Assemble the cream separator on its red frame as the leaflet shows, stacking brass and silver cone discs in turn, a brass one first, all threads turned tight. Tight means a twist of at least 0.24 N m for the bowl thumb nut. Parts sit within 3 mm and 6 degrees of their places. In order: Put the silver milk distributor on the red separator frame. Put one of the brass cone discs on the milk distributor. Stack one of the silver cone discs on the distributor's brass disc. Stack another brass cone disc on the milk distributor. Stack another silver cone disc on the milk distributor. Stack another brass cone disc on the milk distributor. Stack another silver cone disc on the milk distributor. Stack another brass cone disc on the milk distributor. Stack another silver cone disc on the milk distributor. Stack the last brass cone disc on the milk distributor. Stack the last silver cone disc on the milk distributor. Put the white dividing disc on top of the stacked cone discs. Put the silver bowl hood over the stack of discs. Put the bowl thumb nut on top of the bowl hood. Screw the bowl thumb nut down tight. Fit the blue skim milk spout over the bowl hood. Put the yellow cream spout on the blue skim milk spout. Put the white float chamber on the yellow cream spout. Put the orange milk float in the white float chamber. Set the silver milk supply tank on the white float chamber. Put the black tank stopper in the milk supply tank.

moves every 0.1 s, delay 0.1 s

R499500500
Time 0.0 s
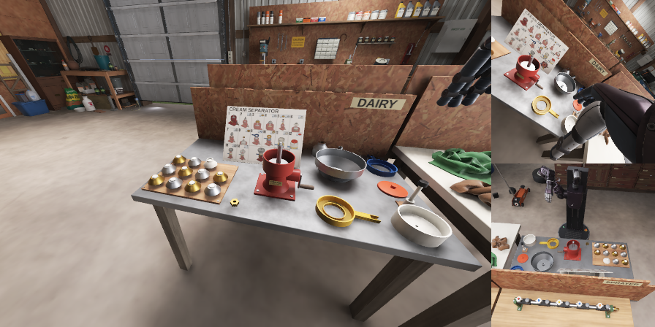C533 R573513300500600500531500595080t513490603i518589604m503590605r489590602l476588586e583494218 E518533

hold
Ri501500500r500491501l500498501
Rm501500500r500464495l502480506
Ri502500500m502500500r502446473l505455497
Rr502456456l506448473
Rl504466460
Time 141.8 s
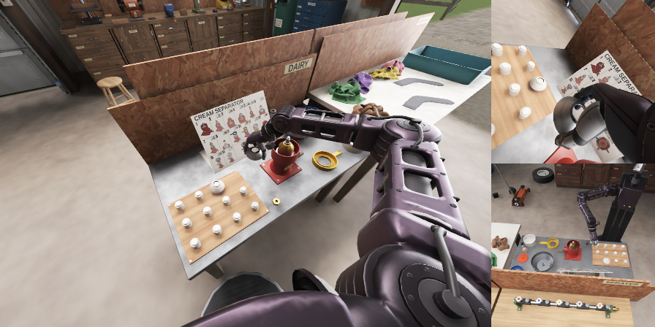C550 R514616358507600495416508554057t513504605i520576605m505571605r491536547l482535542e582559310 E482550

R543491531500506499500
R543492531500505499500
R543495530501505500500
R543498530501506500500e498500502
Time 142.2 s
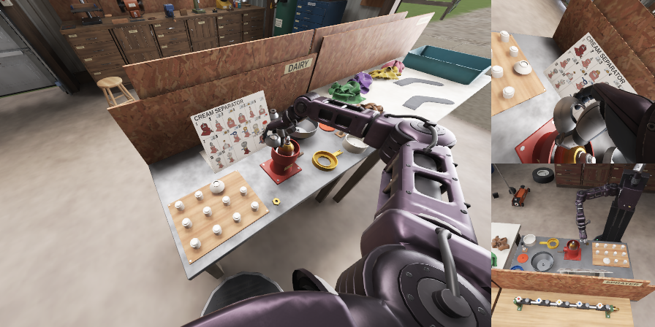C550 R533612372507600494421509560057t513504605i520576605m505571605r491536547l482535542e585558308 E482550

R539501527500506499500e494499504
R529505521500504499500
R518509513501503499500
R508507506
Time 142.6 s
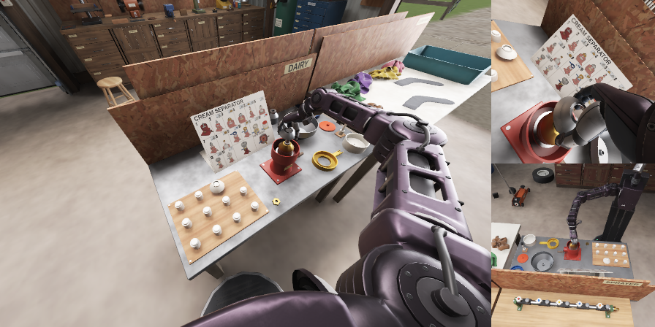C550 R548614383507600494426509566057t513504605i520576605m505571605r491536547l482535542e583559309 E482550

hold
hold
R499499498
hold
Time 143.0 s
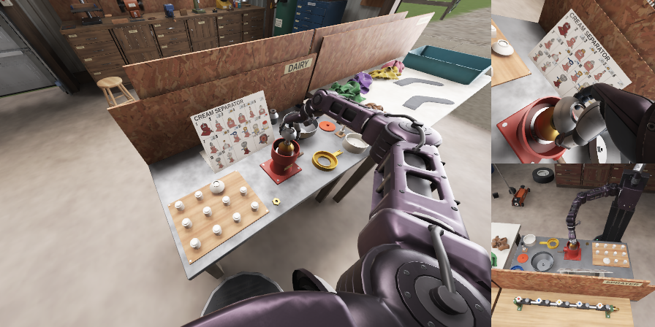C550 R549615384507600494426509567057t513504605i520576605m505571605r491536547l482535542e582560309 E482550

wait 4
R499498498
hold
hold
R499499499
hold
R499501499
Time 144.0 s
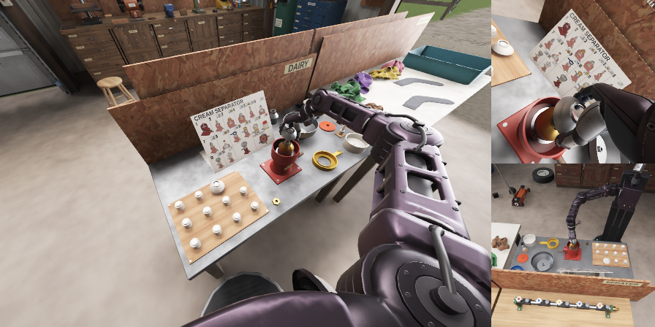C550 R549615384507600494426509567057t513504605i520576605m505571605r491536547l482535542e583560309 E482550

R499508499
R498516500
R498520500
R499522499
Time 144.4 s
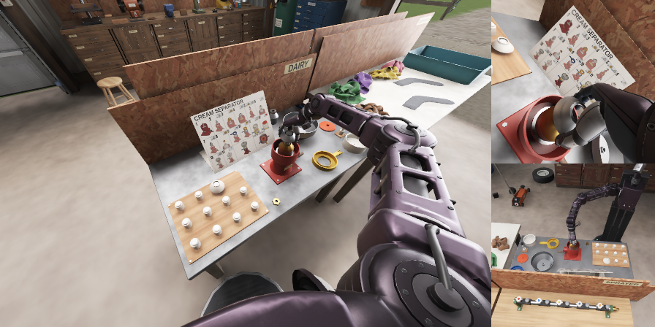C550 R548621384507600494426509567057t513504605i520576605m505571605r491536547l482535542e581563310 E482550

R500518499
R500513499t500508500i499494501m500499500
R499508499t500503500i500498500m500499500
R498504499t500499500i500501500m500501500
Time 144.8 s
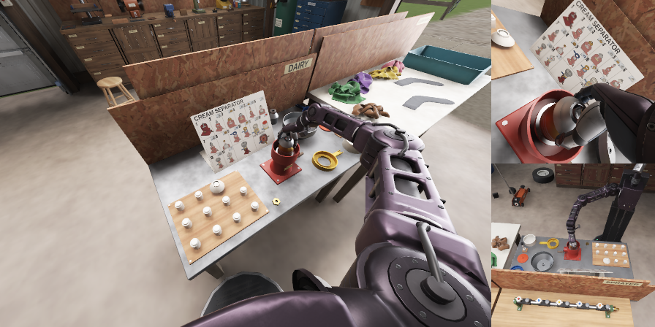C550 R548627384507600494426509567057t513504605i520577605m505571605r491536547l482535542e580565310 E482550

R498503498t500497500i500503500m500504500
R498504498t500495500i500505500m500506500
R499505499t500489499i500506500m500515500r500500503l500500502
R499504499t500492500i500506500m500516500r500499503l500499503
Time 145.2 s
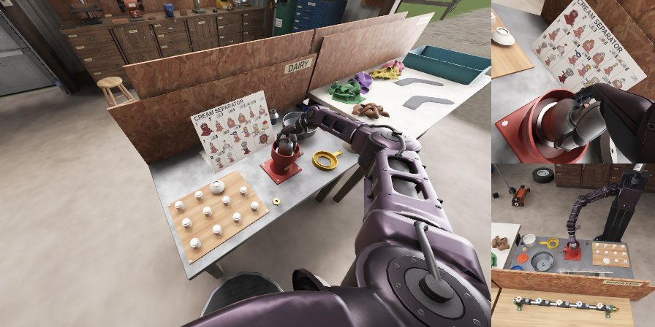C550 R548629384507600494426509567067t512499605i520581605m505576605r491536547l482535543e579566310 E482550

R498502499i500503500m500510499r500498506l501498505
Rm500501500r500500504l500499503
Rm500497500r500500503
Rr500500502l500500501
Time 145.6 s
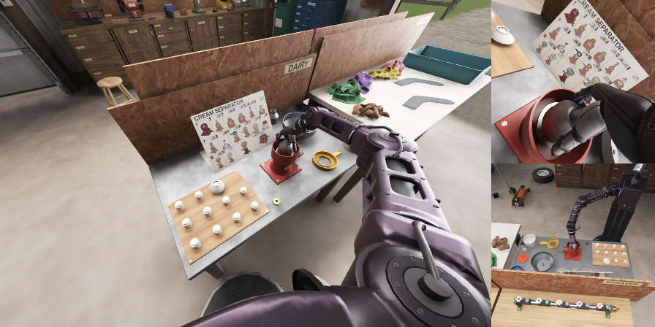C550 R548630384507600494426509567080t512493604i520585605m505588605r492534553l482533547e579567311 E482550

Rr500500502l500500501
Rl500500501
R500497499r500500501l500500501
R500490499l501500501
R499481499r500499501
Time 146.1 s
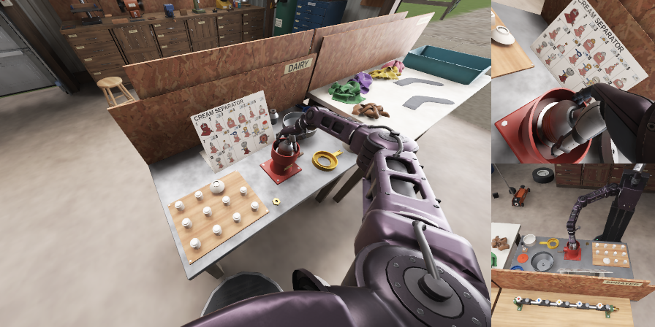C550 R548630384507600494426509567080t512493604i520585605m505586605r492534555l482533548e579567311 E482550

R499476498l501500501
R500476498
R499476499
R497477498e503487501
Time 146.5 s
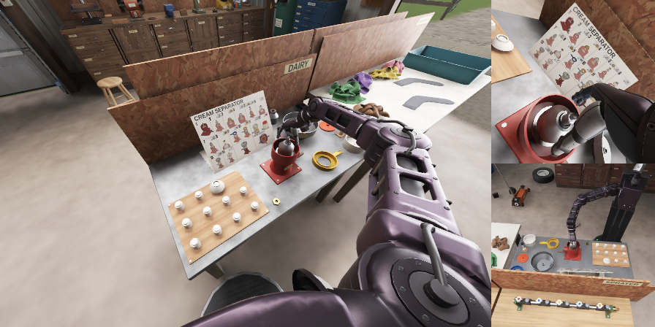C550 R548619384507600495426509567080t512493604i520585605m505586605r492534556l482533549e581562310 E482550

R490483495
R481489491t500499500i500501500m500501500
R468497486
R457503482
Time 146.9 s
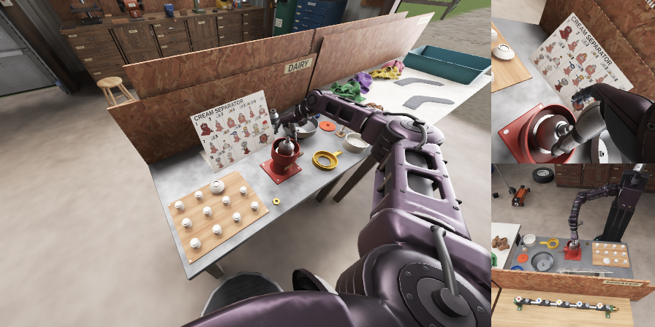C550 R542614382507600494426509567080t512492604i520586605m505586605r492534556l482533550e582559310 E482550

R452507480
R451509479
R452511479e487500508
R452512479
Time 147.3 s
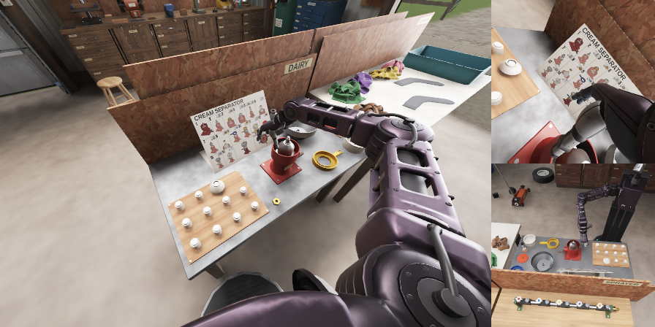C550 R522617373507600494426509567080t512492604i520586605m505587605r492534556l482533550e580559311 E482550

R452514479500500501500
R452516479
R454517480
R454518480
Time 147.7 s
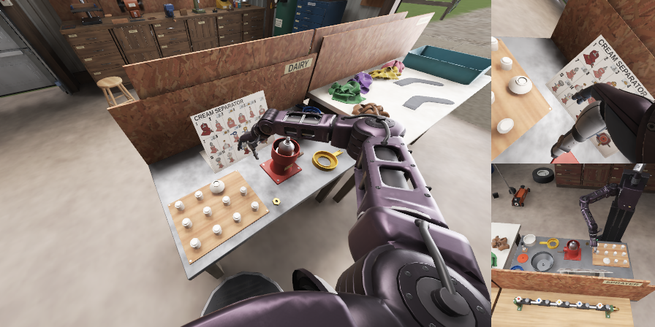C550 R500625364507600494426509567080t512492604i520586605m505587605r492534556l482533550e569562317 E482550

R454521480e470511509
R456523481
R457526481
R460529482
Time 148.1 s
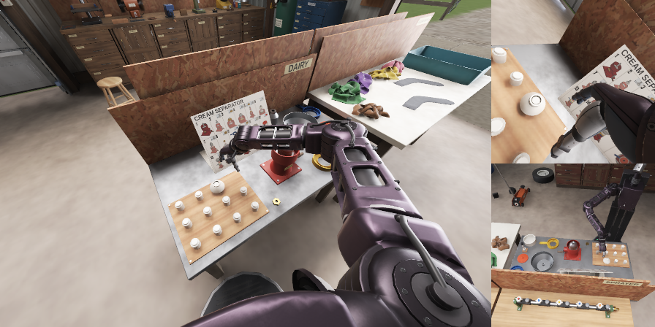C550 R481635356507600494426509567080t512492604i520586605m505587605r492534556l482533550e555569320 E482550

R466534485
R472536488
R483531492
R492522495
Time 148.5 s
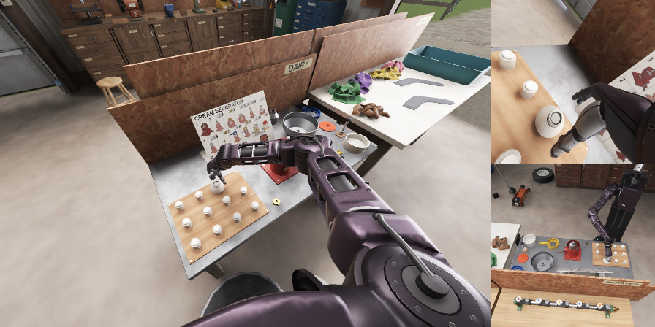C550 R469648351507600494426509567080t512492604i520586605m505587605r492534556l482533550e545577319 E482550

R498511498
R499503499
hold
hold
R500510499e497502499
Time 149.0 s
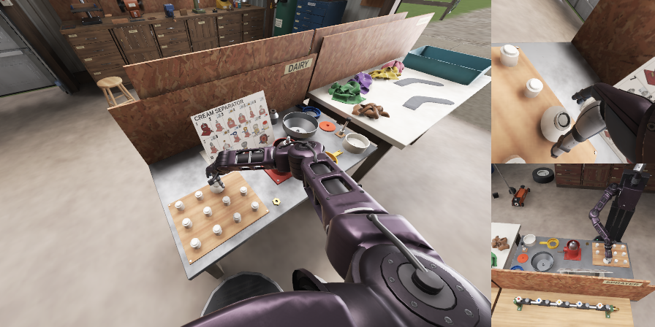C550 R468653351507600494426509567080t512492604i520586605m505587605r492534556l482533550e542581318 E482550

R500520500
R499524500
R499524499
R500520499
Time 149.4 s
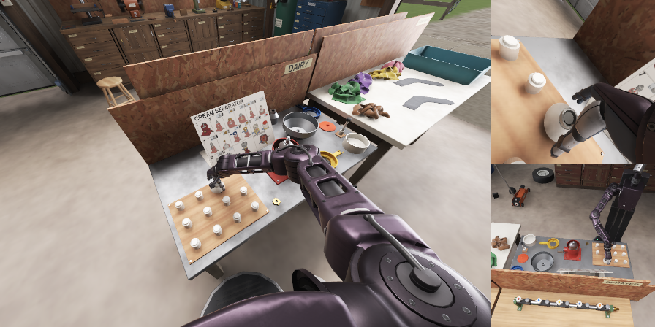C550 R468660351507600494426509567080t512492604i520586605m505587605r492534556l482533550e539584317 E482550

R500514499
R500507499500500500500
hold
hold
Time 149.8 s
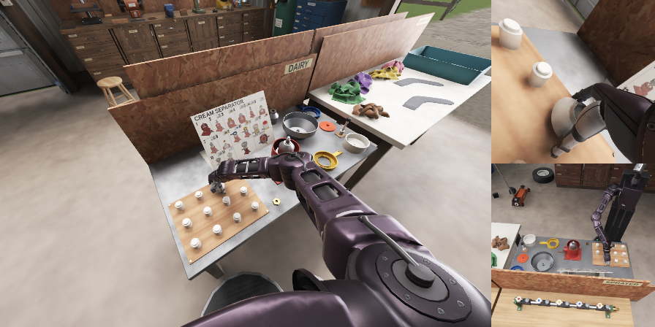C550 R468666351506600494426509567080t512492604i520586605m505587605r492534556l482533550e537588315 E482550

Rt500504500i500495500m500494500
Rt500511500i500489500m500488500
Ri500489500m500492501
Rt500509500i500489500m500500501
Rt500498500i500501500m500498500
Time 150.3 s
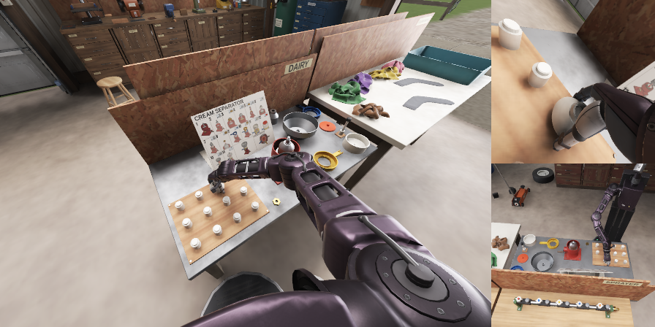C550 R468666351506600494426509567068t513501605i520577605m505585605r492534556l482533550e537588315 E482550

Rt500501501i499500500m500496500r500500499
Rt501507501i499499500m500492500r500500497l500500498
Rt501510501i500495500
Rm500492501
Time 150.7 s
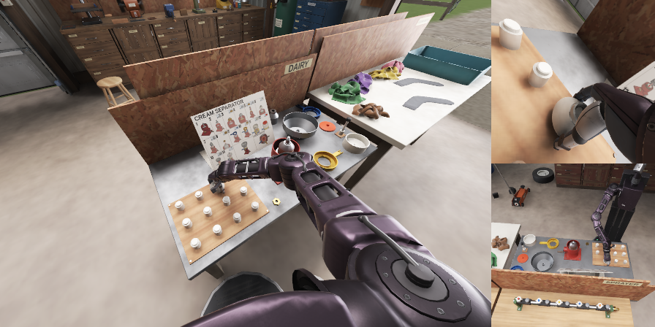C550 R468666351506600494426509567068t513501605i519576605m505586605r492534555l482533549e537588315 E482550

Rt500508500i500493500m500490500r500500498l501500498
Rr500500498
Rr500500498l500500498
Ri499496501r500500498l500500498
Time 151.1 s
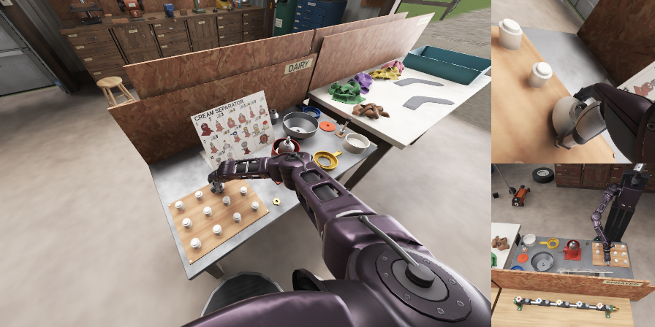C550 R468666351506600494426509566065t512502605i520574605m505585605r492533552l483533546e537588315 E482550

R500498498
R500492498r500500498l500501498
R500484499
R500479499t501510500i500491500m501494500r500501498
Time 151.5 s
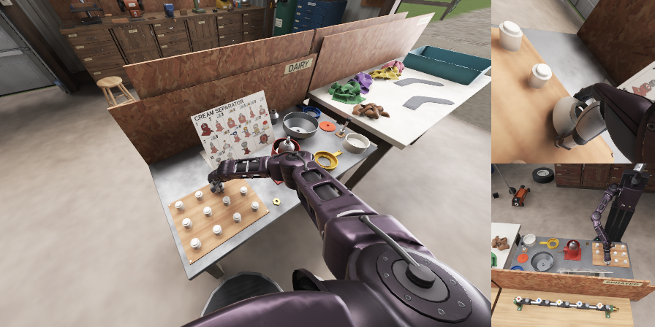C550 R468663351507600494426509566061t512503605i520576606m505577605r492533549l482534544e538586316 E482550

R501477500
R505469502500501500500e513481508
R511462504500503500500t501511500m500498500r500501499l500501499e520477508
R520459507500504500500e526474507
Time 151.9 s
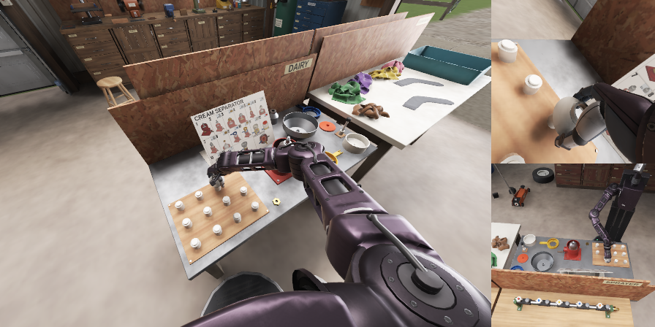C550 R470653352506600494427509567058t512503605i520574605m506574605r492534548l482534543e542581318 E482550

R528458510500503500500
R535461513499503500500
R538466514499504500500t502511500i499491500r499501499
R540469515500504500500
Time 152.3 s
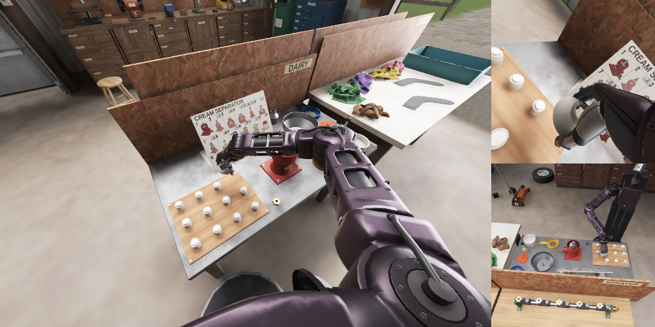C550 R485634358505600494431508572057t512503605i520574605m505572605r492535547l482535543e558569319 E482550

R542471516500504499500
R543474516499504499500
R544476517500503500500e529482490
R545477517500503500500
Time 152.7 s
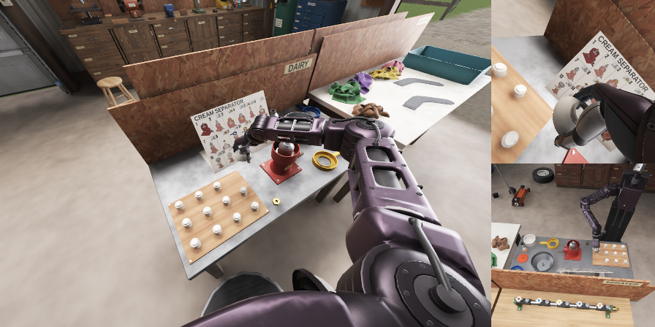C550 R504623365505600493435508576057t513503605i520574605m505572605r491536547l482535543e572561316 E482550

R546479517500504500500
R546481517500504500500
R547483518500504499500
R547486518500504499500
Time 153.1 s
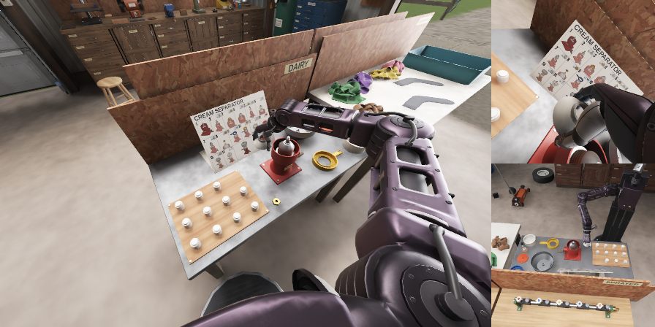C550 R521616372505600493439508579057t513503605i520574605m505572605r491536547l482535543e579558312 E482550

R548489518500504499500
R546493517500503500500
R542498516500503500500e506500495
R531505512500503500500e502500498
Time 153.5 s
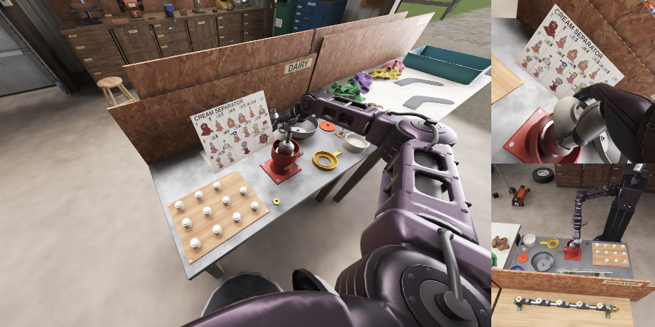C550 R544612381504600492443509582057t513503605i520574605m505572605r491536547l482535543e585557307 E482550

R518509507
R507507502500501499500
hold
hold
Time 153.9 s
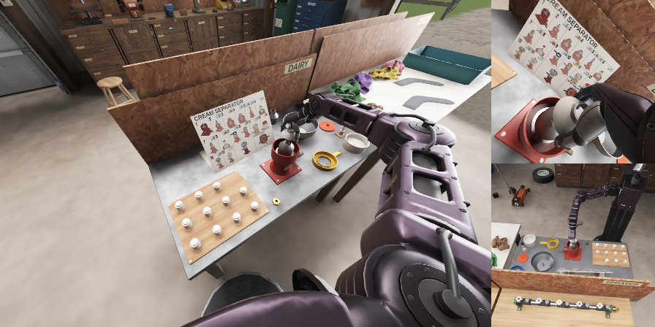C550 R549615383505600492445509583057t513503605i520574605m505572605r491536547l482535543e585558307 E482550

hold
hold
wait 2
R498507501
R497515502
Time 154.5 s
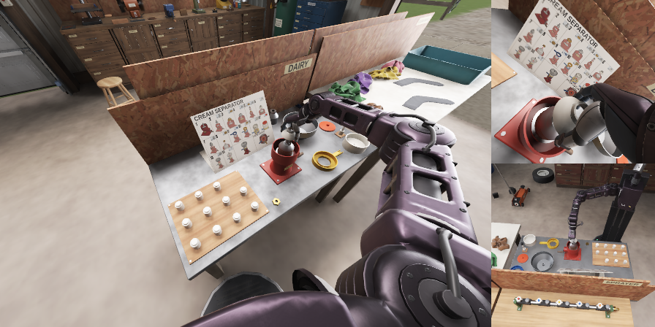C550 R549615383505600492445509583057t513503605i520574605m505572605r491536547l482535543e585558308 E482550

R497519501
R498519500501500500500
R499516499
R500512498t501508500i499494500
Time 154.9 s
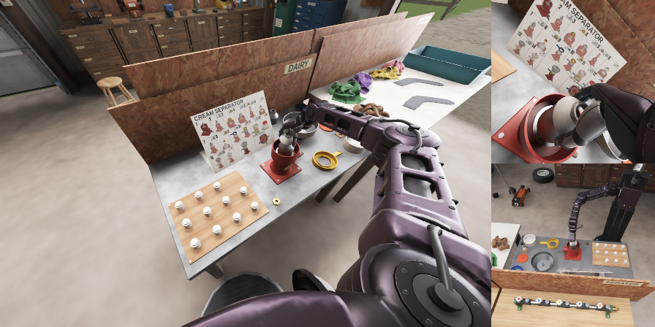C550 R548624384505600492445509583057t513503605i520574605m505572605r491536547l482535543e583561309 E482550

R499508499t500503500i500498500
R498505499t500499500i500501500m500501500
R498503499t500497500i500503500m500504500
R498504499t500495500i500505500m500506500
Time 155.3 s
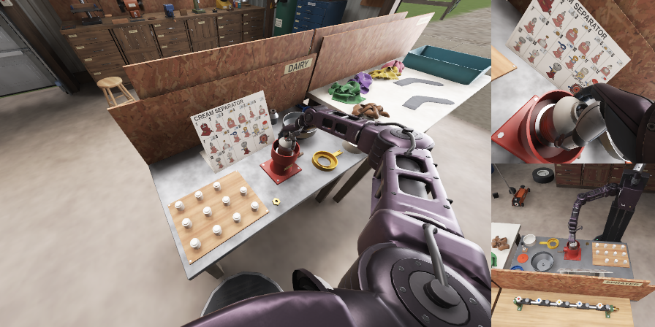C550 R548627384505600493445509583060t513501605i520576605m505573605r491536547l482535543e582564309 E482550

R499504500t500490499i499508501m500512500r500500503l500499503
R499504500t500492499r500499503
Rt500496500i500505500r500498506l501498505
Rr500500504l500499502
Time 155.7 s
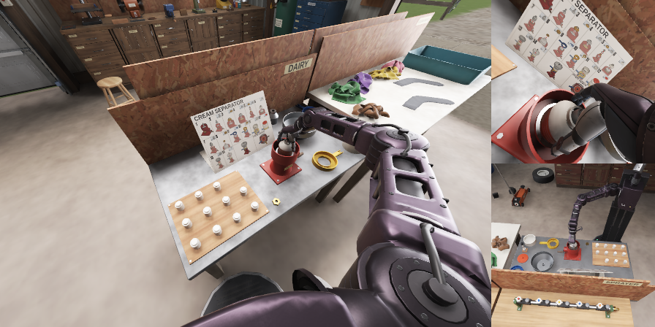C550 R548629385505600493445509583079t513492604i520584606m505584605r491535549l481534545e581565309 E482550

Rr500500503
Rr500500502l500500501
Rr500500502
hold
R499498499l501500501
R499490499r500500501l501500501
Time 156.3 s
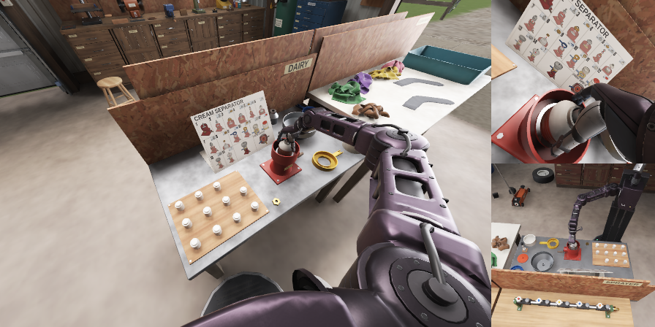C550 R548629385505600493445509583080t513493604i520586605m505585605r491534554l482533548e581565309 E482550

R499481498l500500501
R500477498r500499501l500500501
R500476499
R499475499
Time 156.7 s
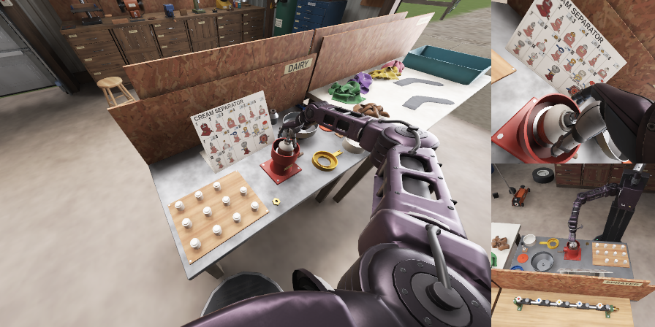C550 R548622384505600493445509583080t513493604i520586605m505585605r491534555l482533549e583562309 E482550

R499475497t500505500i500495500m500495500
R502472490
R505472480t500503500i500497500m500499500e520485485
R510474468t500505500i500499500m500497500r500500499e527486478
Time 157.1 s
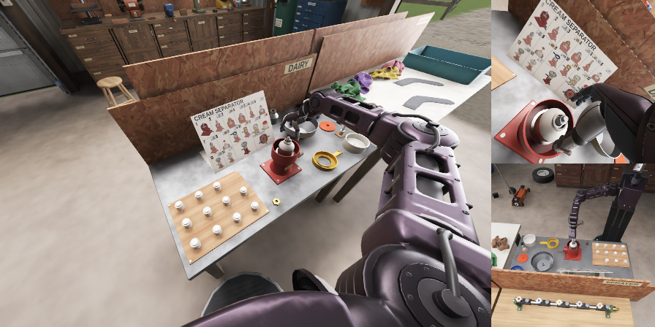C550 R549611382505600493445509583071t513497605i520581606m505581605r491534556l482533549e586558307 E482550

R512480461t500501500m500499500r501500500e531489471
R511489464e525495473
R507498472
R503502485
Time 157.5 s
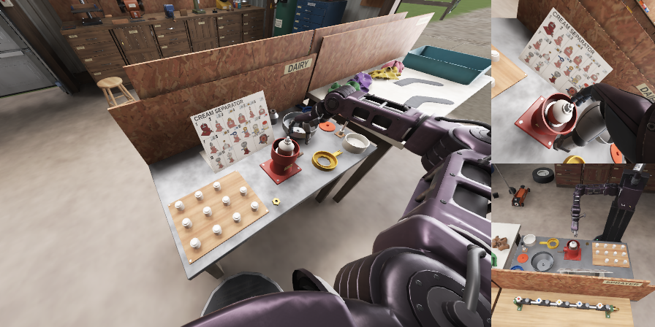C550 R553604367505600493445508583069t513499604i520581606m505580605r492534556l482533550e599553295 E482550

Rr499500500
hold
hold
hold
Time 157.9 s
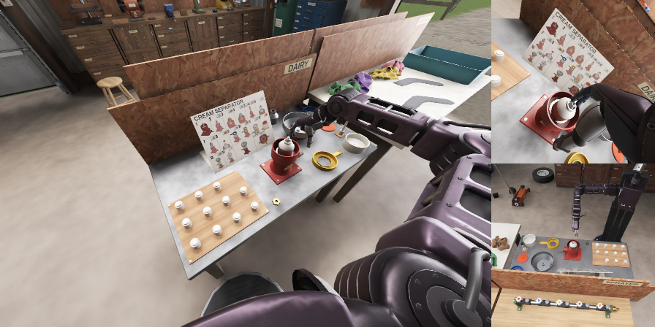C550 R554605366505600493445509583069t513499604i520581606m505580605r491533556l482533550e600553293 E482550

hold
B500499501
B500496502
B500492504
B501487507
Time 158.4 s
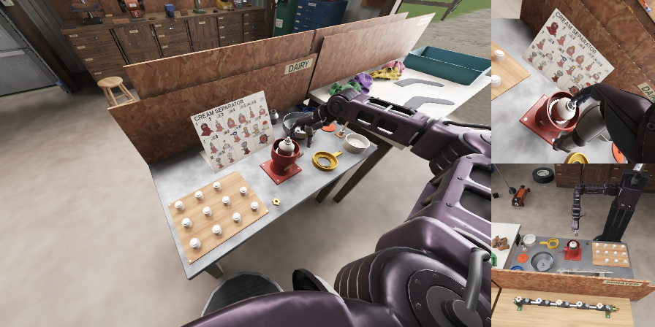C550 R554605366505600493445509583069t513499604i520581606m505580605r491533556l482533550e600553293 E482550

B501483510
B501479512
B502475514
B502471517
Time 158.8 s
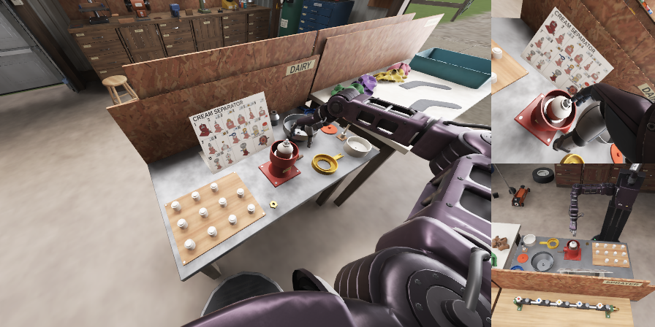C550 R554605366505600493445509583069t513499604i520581606m505580605r491533556l482533550e599553293 E482550

B502468519
B502464521
B503460523
B503457525
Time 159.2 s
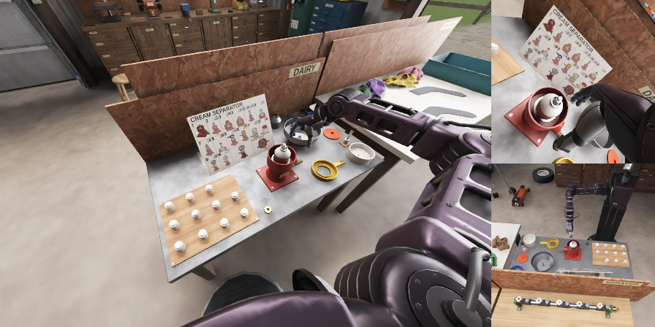C550 R554605366505600493445509583069t513499604i520581606m505580605r491533556l482533550e599553292 E482550

B503454526
B504451528
B504449529
B504446531
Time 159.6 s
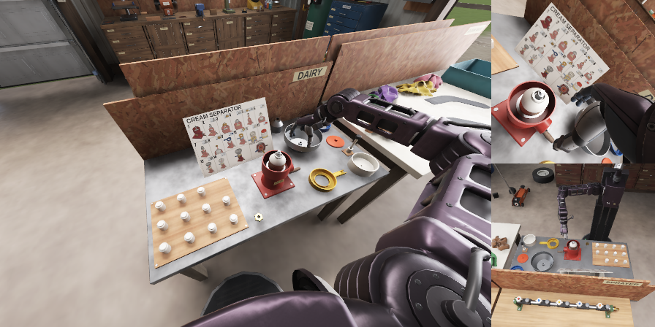C550 R554605366505600493445509583069t513499604i520581606m505580605r491533556l482533550e598553292 E482550

B504444532
B505442533
B505441534
B505440534
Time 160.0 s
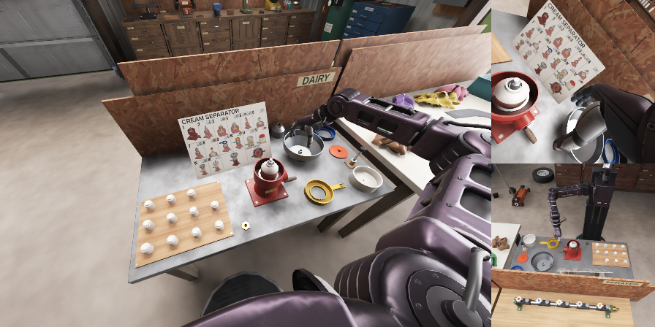C550 R554605366505600493445509583069t513499604i520581606m505580605r491533556l482533550e598553291 E482550

B505439535
B505438536
B505439535
B505437536
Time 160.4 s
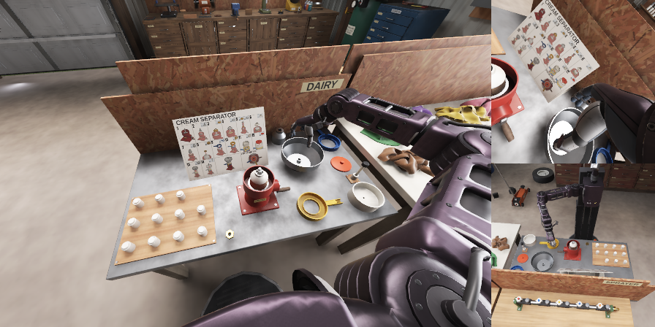C550 R554605366505600493445509583069t513499604i520581606m505580605r491533556l482533550e597553291 E482550

B505437536
B505439535
B505440535
B505441534
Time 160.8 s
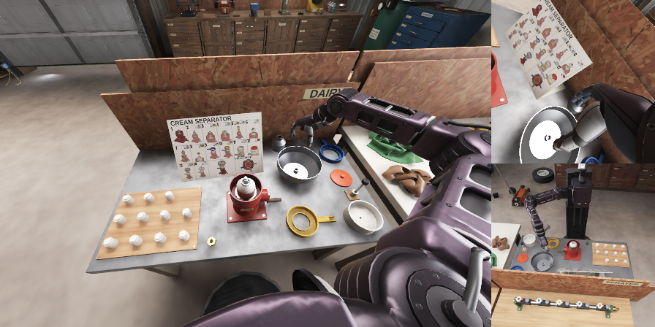C550 R554605366505600493445509583069t513499604i520581606m505580605r491533556l482533550e597553291 E482550

B504442533
R499499499 B504443532
B504445531
B504448530
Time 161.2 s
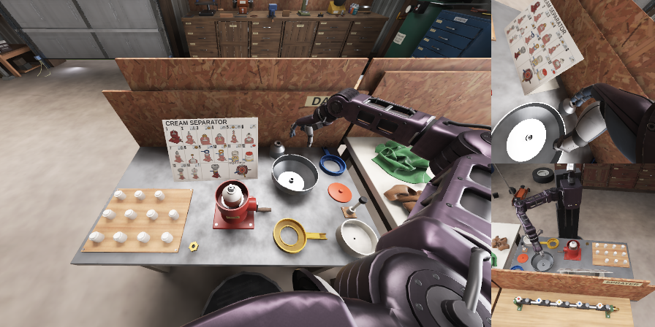C550 R554605366505600493445509583069t513499604i520581606m505580605r491533556l482533550e598553291 E482550

B504450529
B504454527
B503456525
B503459523
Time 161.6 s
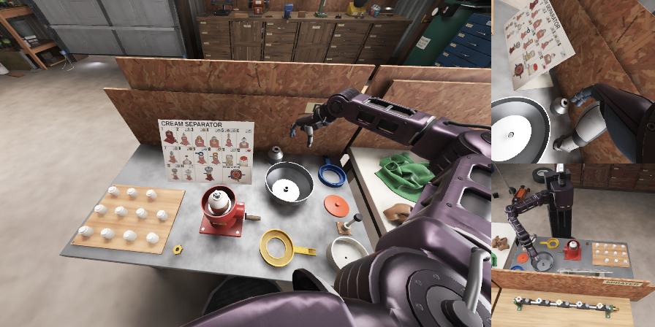C550 R554605365505600493445509583069t513499604i520581606m505580605r491533556l482533550e598553292 E482550

B503463522
B502466520
B502470517
B502474514
